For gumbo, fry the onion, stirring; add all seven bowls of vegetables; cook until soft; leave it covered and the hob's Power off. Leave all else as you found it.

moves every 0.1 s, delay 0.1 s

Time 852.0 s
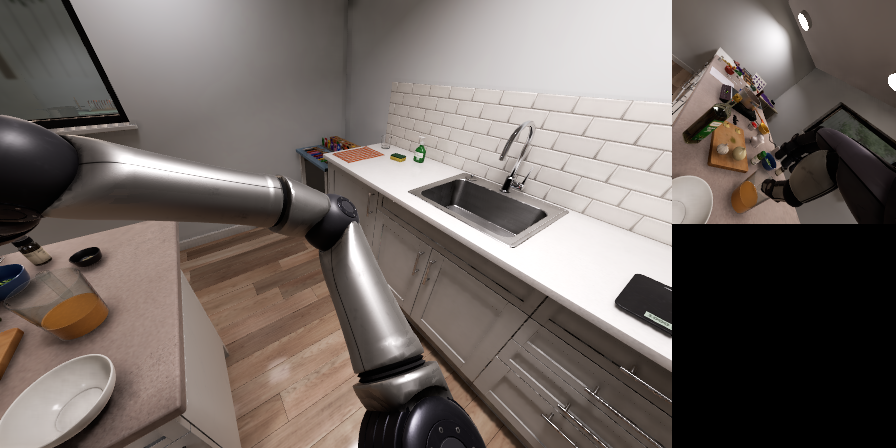C536 R403544286457590503410457506027t512519605i518559605m503559606r490559602e497551322 E449535

B505438580
B505436582
B505434585
B505433586
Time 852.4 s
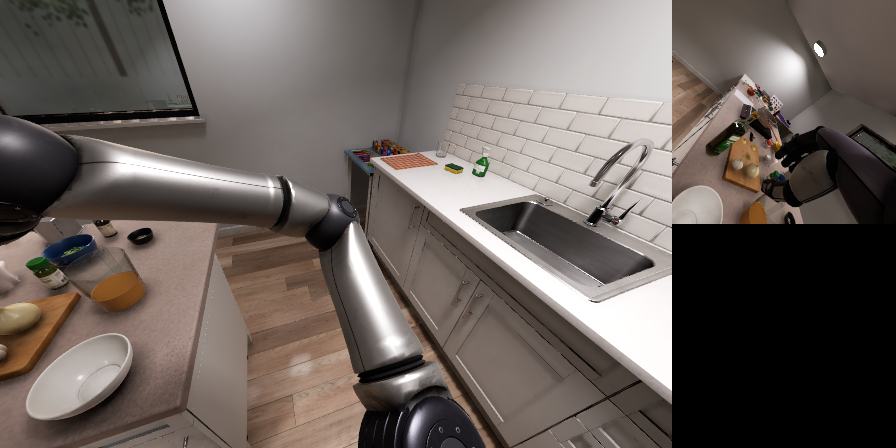C536 R403544286457590503410457506027t512519605i518559605m503559606r490559602e497551322 E449535

B506432587
B506432587
B506432588
B505434587
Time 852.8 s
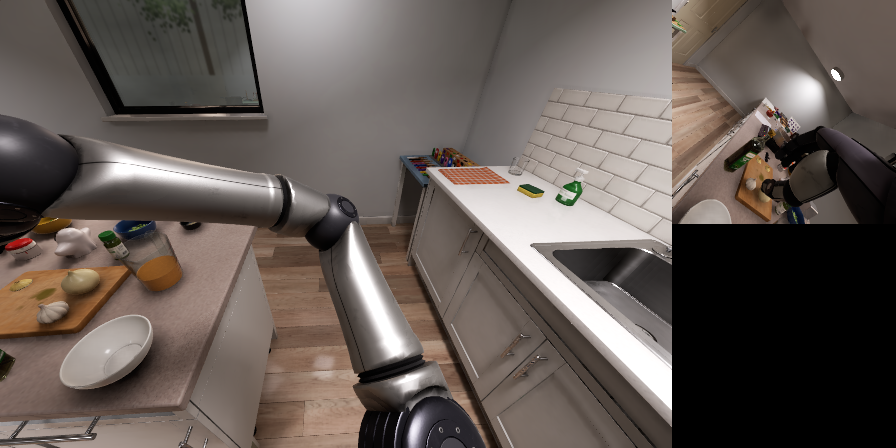C536 R403544286457590503410457506027t512519605i518559605m503559606r490559602e498551319 E449535

B505435585
B505436582
B505437580
B504440577
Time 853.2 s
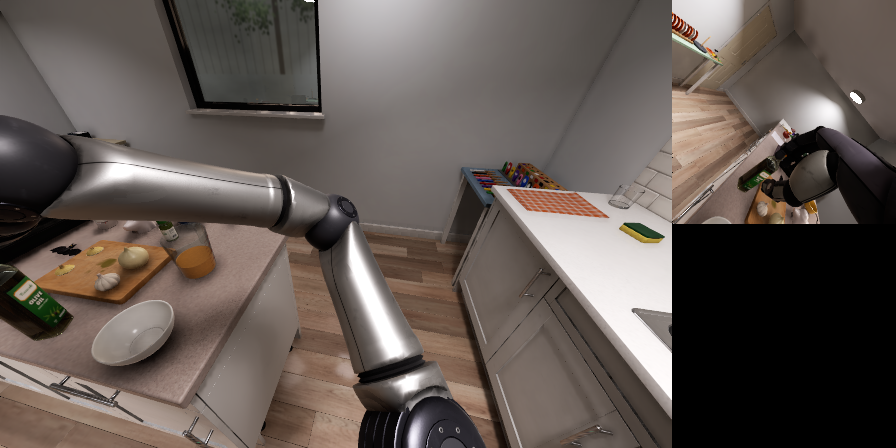C536 R403544286457590503410457506027t512519605i518559605m503559606r490559602e498551319 E449535

B504443573
B503447569
B503450565
B502454560
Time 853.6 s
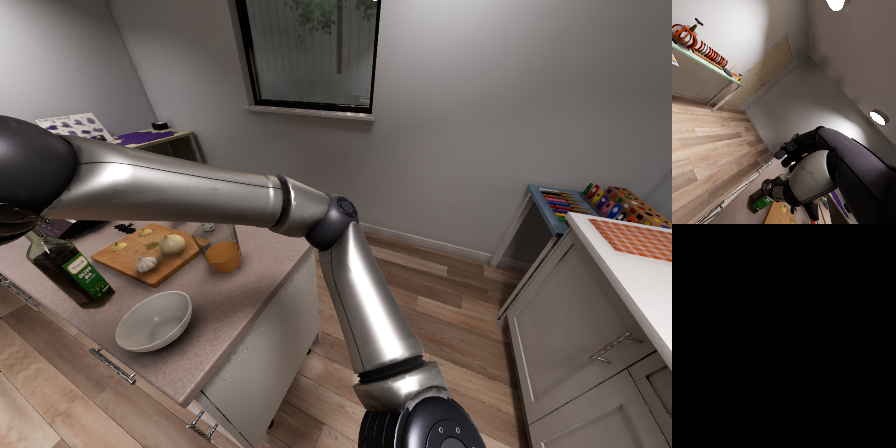C536 R403544286457590503410457506027t512519605i518559605m503559606r490559602e498551319 E449535

B502458554
B502462548
B502467542
B501472536
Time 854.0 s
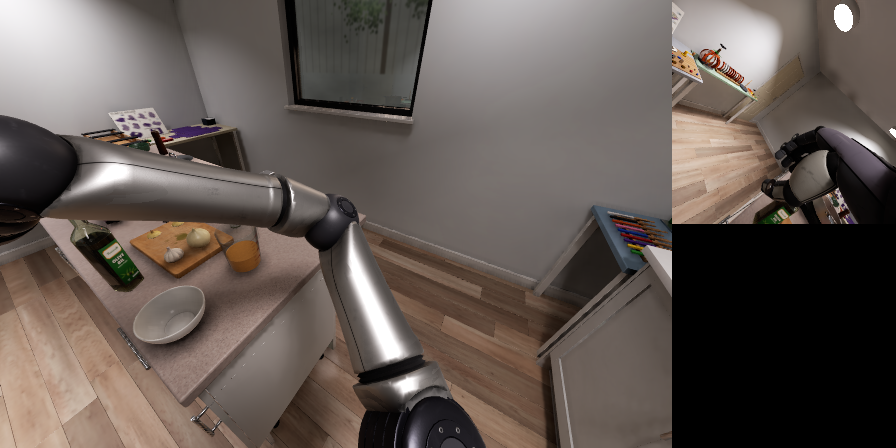C536 R403544286457590503410457506027t512519605i518559605m503559606r490559602e497551320 E449535

B500478529
B500483522
B500488515
B500494508
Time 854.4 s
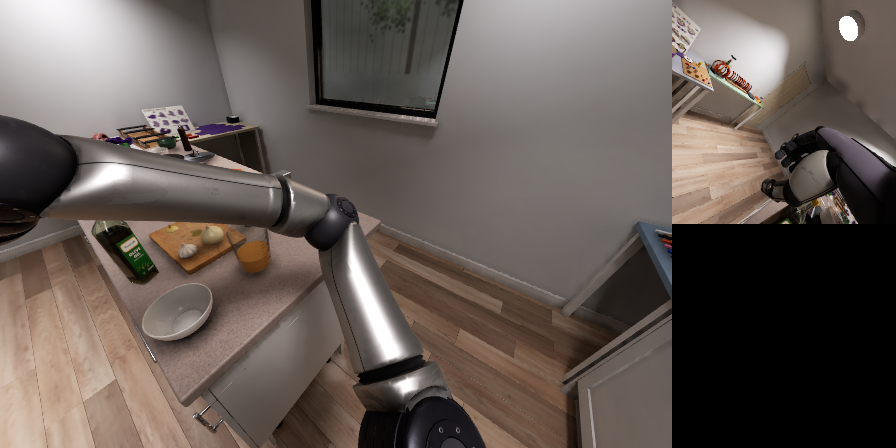C536 R403544285457590503410457506027t512519605i518559605m503559606r490559602e497551321 E449535

B500497503
B500495500
B500489500
B500483500
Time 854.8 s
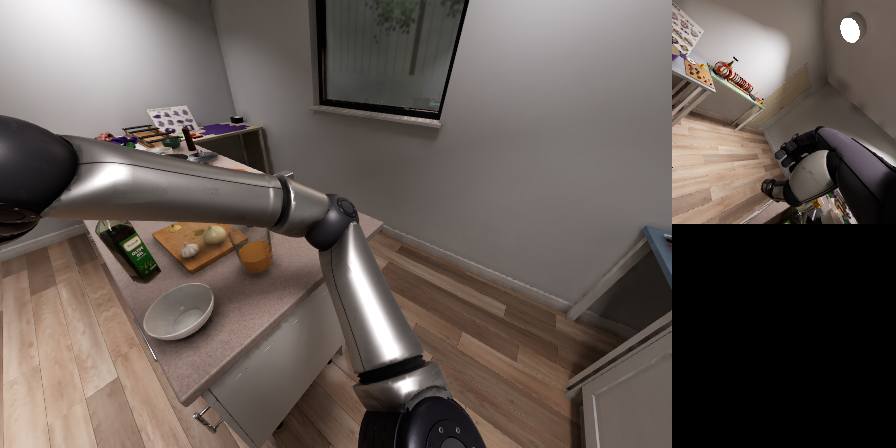C536 R403544286457590503410457506027t512519605i518559605m503559606r490559602e498551322 E449535

B500477500
B500471500
B500466500
B500461500
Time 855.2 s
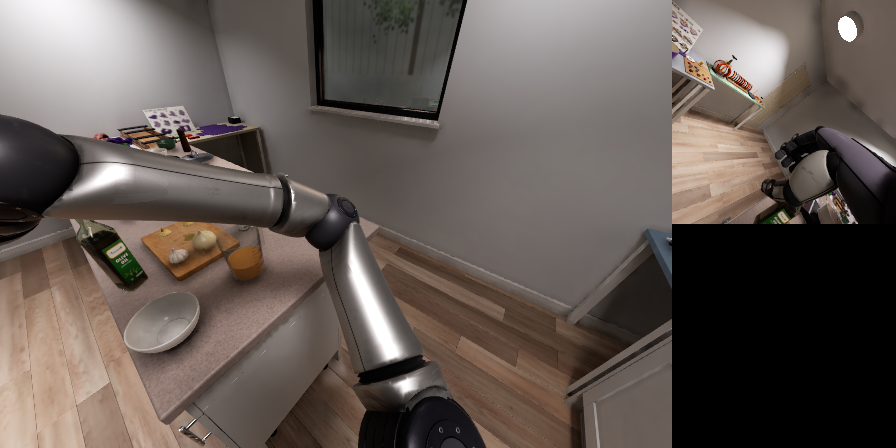C536 R403544286457590503410457506027t512519605i518559605m503559606r490559602e497551320 E449535

B500456500
B500451500
B500447500
B500443500
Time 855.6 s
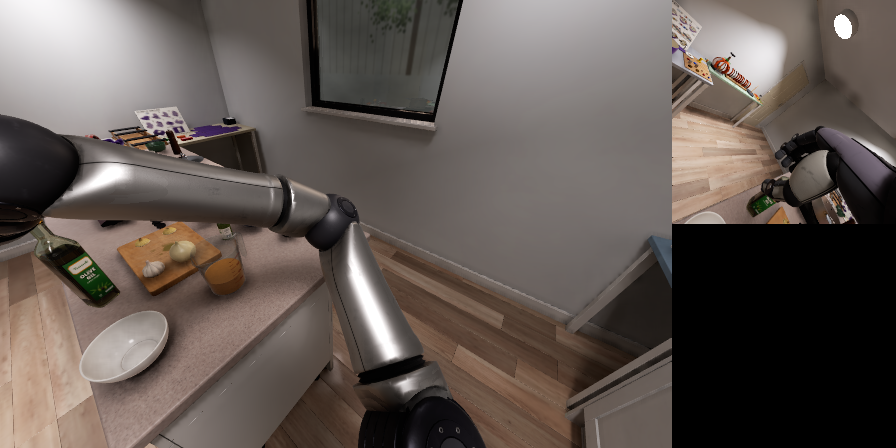C536 R403544286457590503410457506027t512519605i518559605m503559606r490559602e496551320 E449535

B500439500
B500435500
B500432500
B500430499
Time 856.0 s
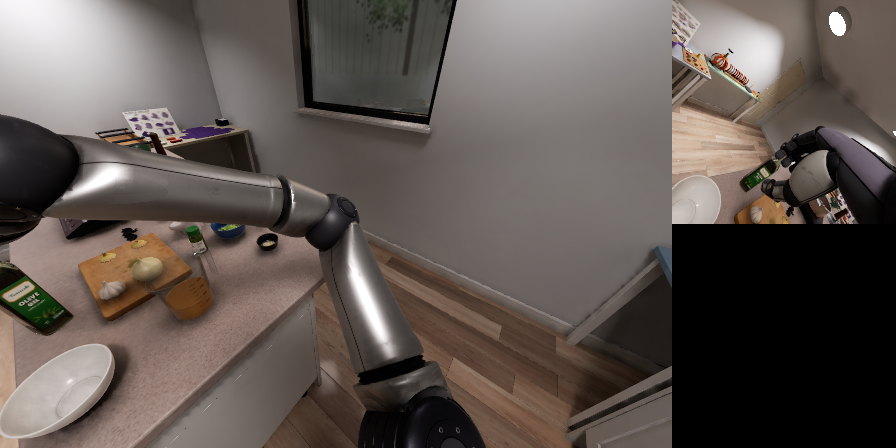C536 R403544286457590503410457506027t512519605i518559605m503559606r490559602e495551319 E449535

B500428499
B500426500
B500424500
B500423500
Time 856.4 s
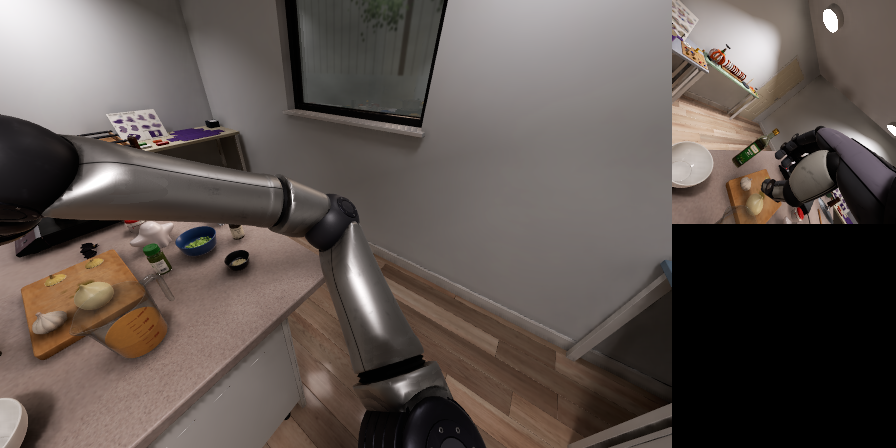C536 R403544286457590503410457506027t512519605i518559605m503559606r490559602e498551322 E449535

B500423500
B500424500
B500424500
B500425500
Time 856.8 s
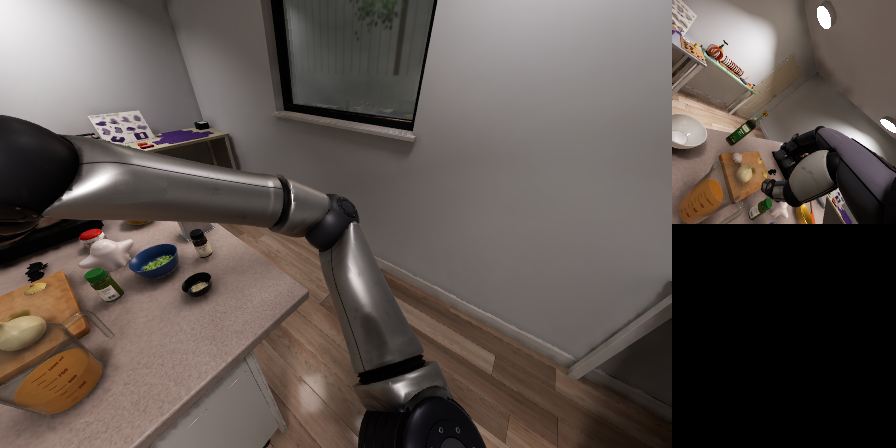C536 R403544286457590502410457506027t512519605i518559605m503559606r490559602e495551318 E449535

B500426500
B500428500
B500431500
B500434500
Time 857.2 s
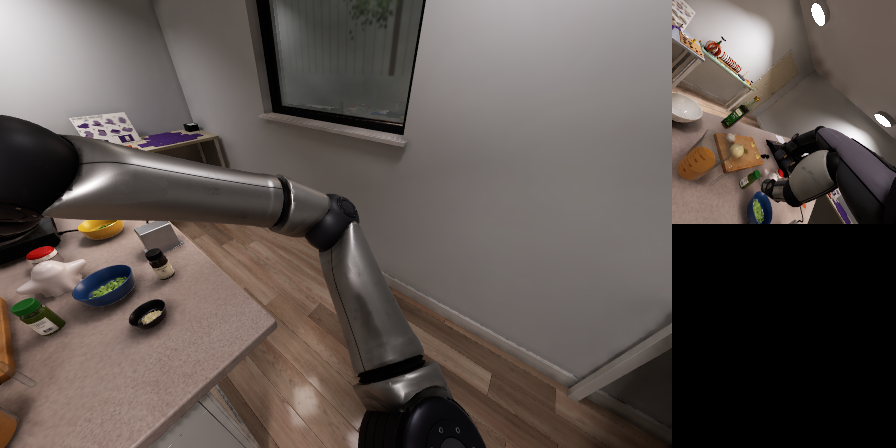C536 R403544286457590502410457506027t512519605i518559605m503559606r490559602e495551318 E449535

B500437500
B500440500
B500444499
B500448499
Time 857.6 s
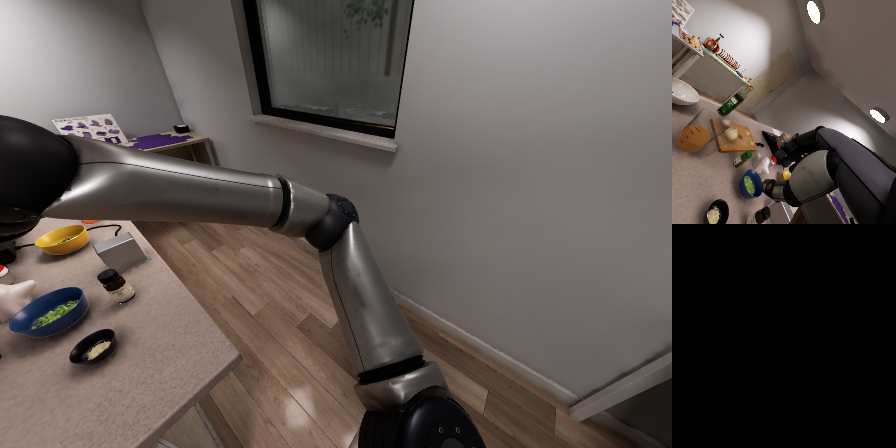C536 R403544286457590502410457506027t512519605i518559605m503559606r490559602e495551319 E449535

B500452500
B500457500
B500463500
B500468500
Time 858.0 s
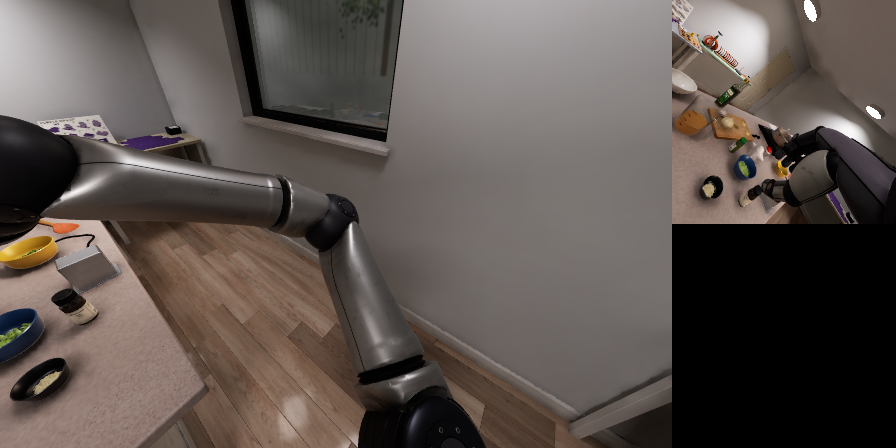C536 R403544285457590502410457506027t512519605i518559605m503559606r490559602e496551319 E449535

B500474500
B500479500
B500485500
B500491500
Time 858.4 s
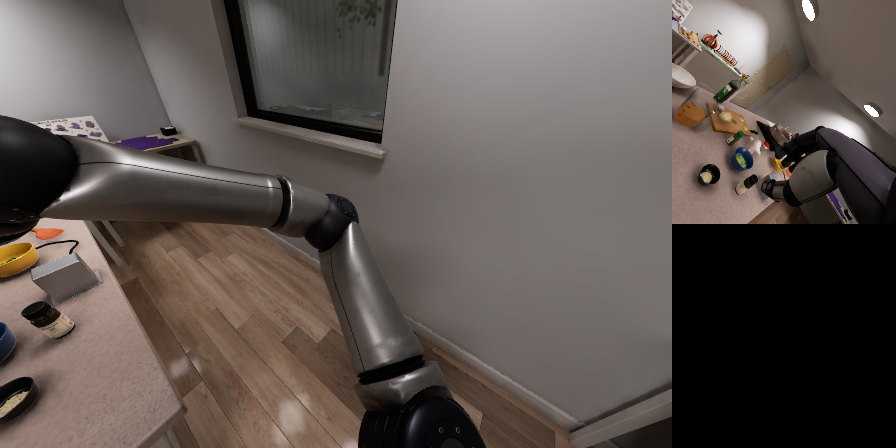C536 R403544285457590502410457506027t512519605i518559605m503559606r490559602e496551320 E449535

B500496501
B500497504
B500493510
B500487517
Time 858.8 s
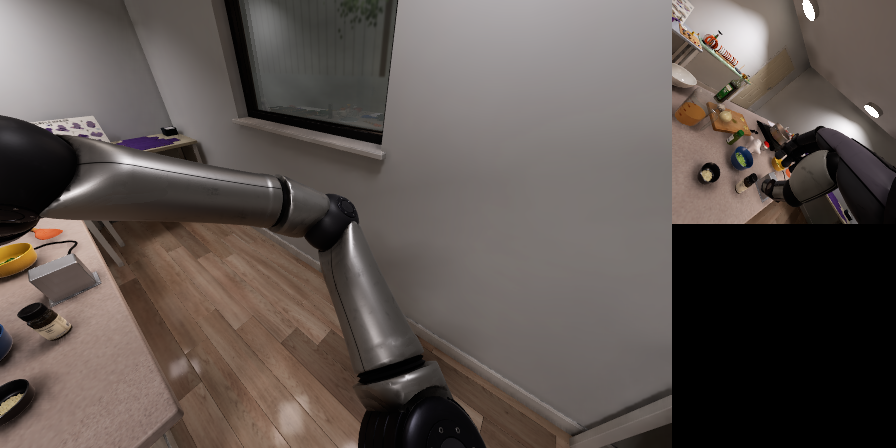C536 R403544286457590503410457506027t512519605i518559605m503559606r490559602e498551322 E449535

B500480524
B501475531
B501470538
B501465544
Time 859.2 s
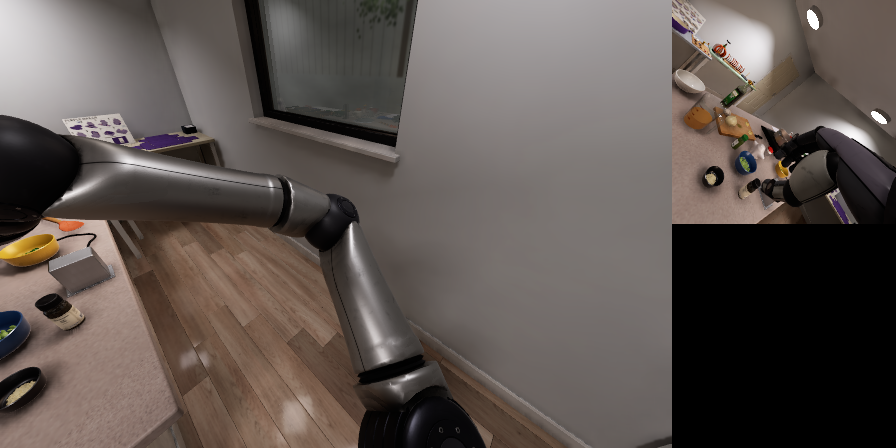C536 R403544286457590503410457506027t512519605i518559605m503559606r490559602e497551322 E449535

B502461550
B503457556
B503453561
B503448566
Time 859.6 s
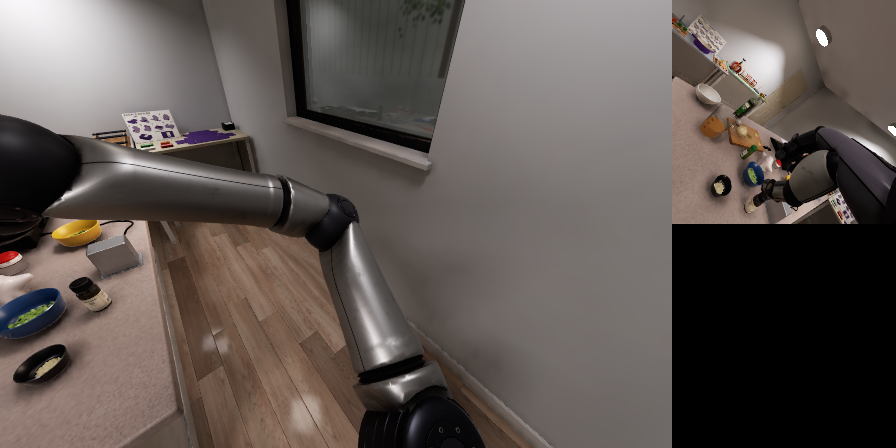C536 R403544286457590503410457506027t512519605i518559605m503559606r490559602e498551320 E449535

B503445570
B504442574
B504440578
B505437581
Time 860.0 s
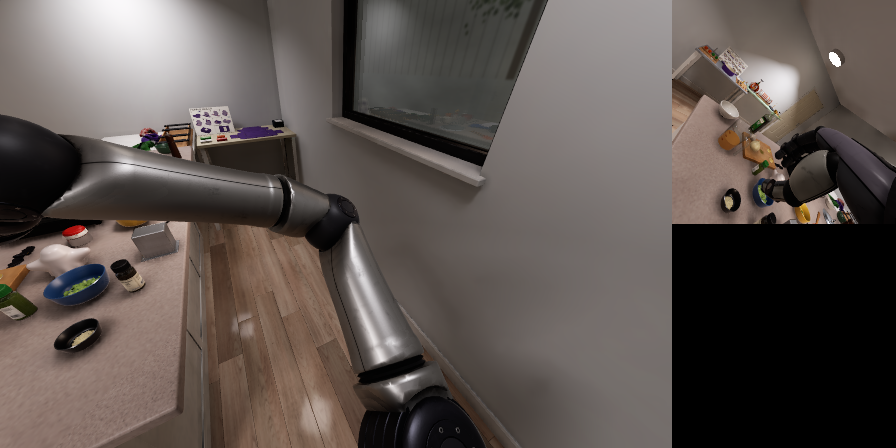C536 R403544286457590503410457506027t512519605i518559605m503559606r490559602e498551320 E449535

B505435583
B505434585
B505433587
B506432587
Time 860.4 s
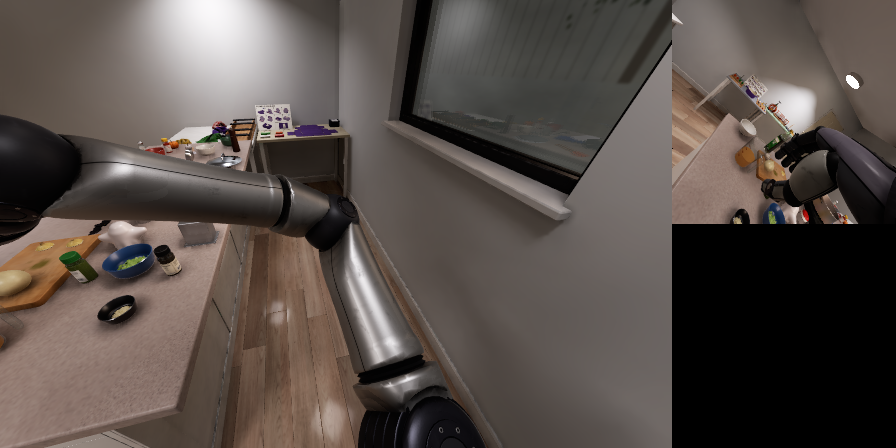C536 R403544286457590503410457506027t512519605i518559605m503559606r490559602e498551319 E449535

B506432587
B506433587
B505434586
B505434584
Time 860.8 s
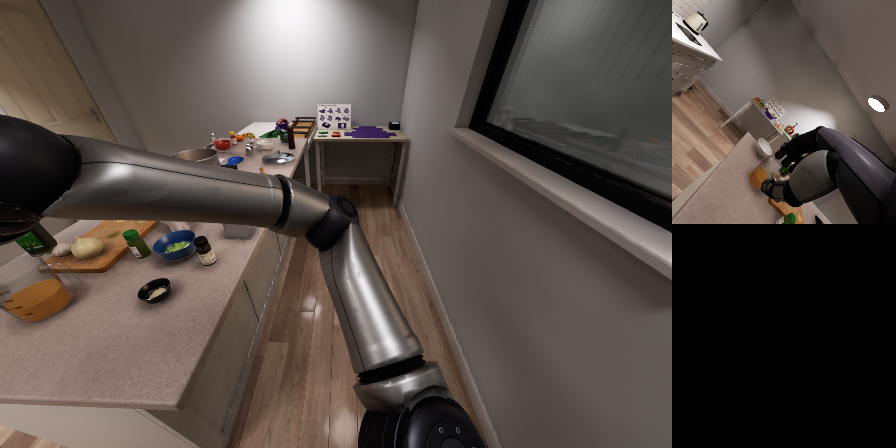C536 R403544286457590503410457506027t512519605i518559605m503559606r490559602e498551319 E449535

B505436582
B505438580
B504441577
B503443573
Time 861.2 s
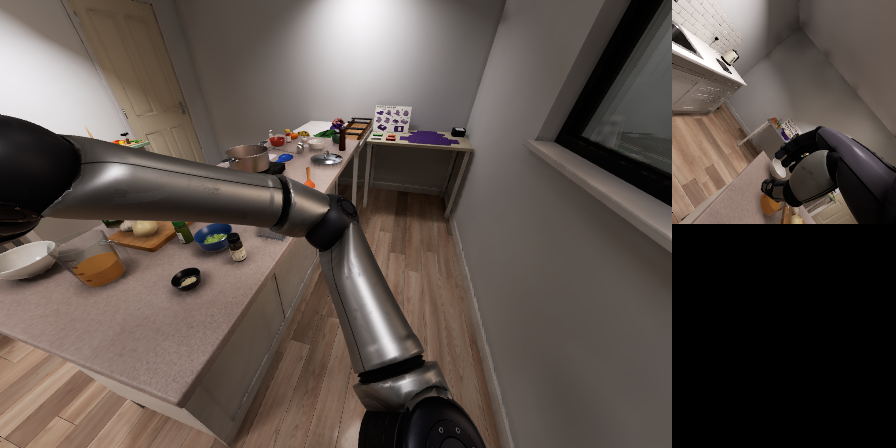C536 R403544286457590503410457506027t512519605i518559605m503559606r490559602e498551319 E449535

B503447568
B503451564
B503455559
B502458553
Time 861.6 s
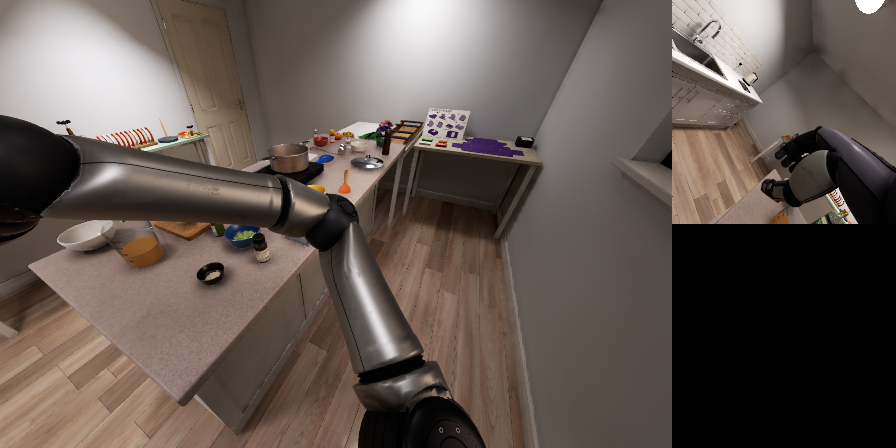C536 R403544286457590503410457506027t512519605i518559605m503559606r490559602e498551320 E449535

B502463547
B501468542
B501473535
B500478528
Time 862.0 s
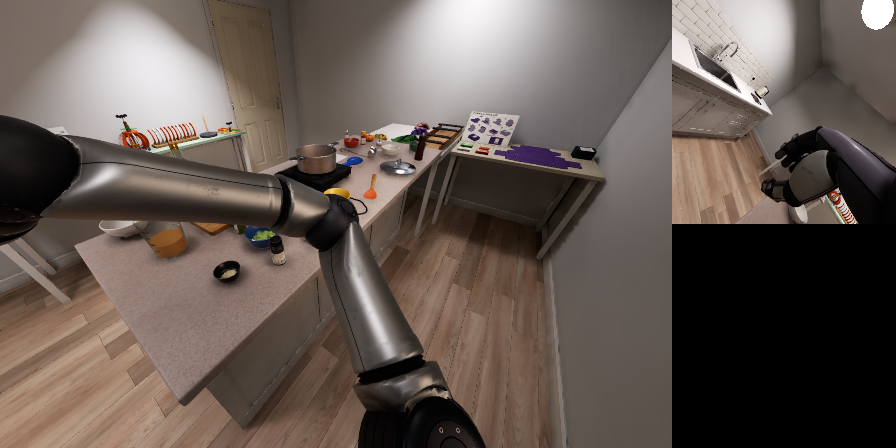C536 R403544285457590502410457506027t512519605i518559605m503559606r490559602e497551320 E449535

B500483521
B500489515
B500494508
B500497503
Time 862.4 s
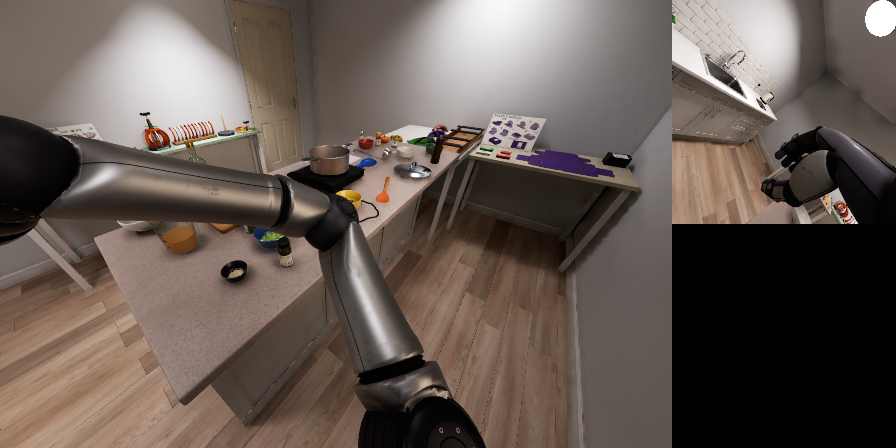C536 R403544285457590502410457506027t512519605i518559605m503559606r490559602e497551321 E449535

B498494504
B496489508
B493482513
B491476517
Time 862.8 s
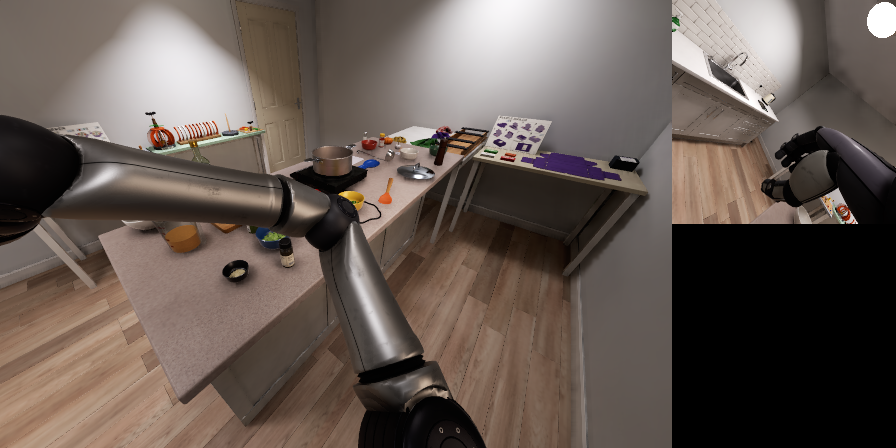C536 R404544286457590503410457506027t512519605i518559605m503559606r490559602e498551322 E449535

B489470521
B487465525
B486460529
B484455532
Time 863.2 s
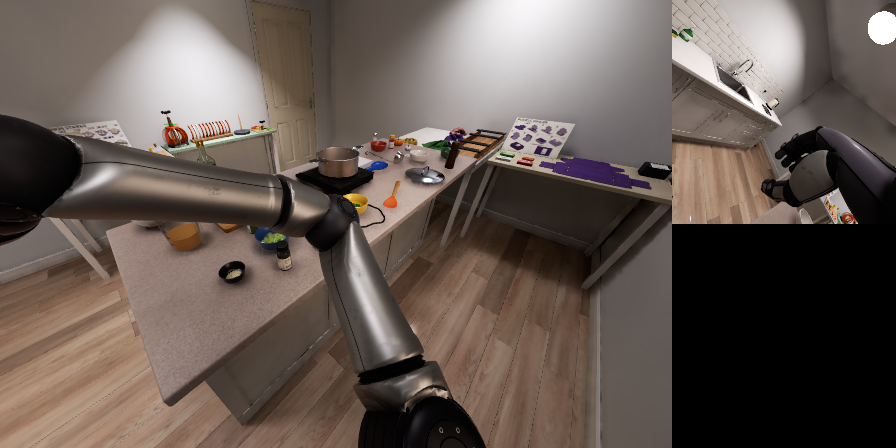C536 R403544286457590503410457506027t512519605i518559605m503559606r490559602e497551321 E449535

B483450535
B481446538
B480442542
B479439544
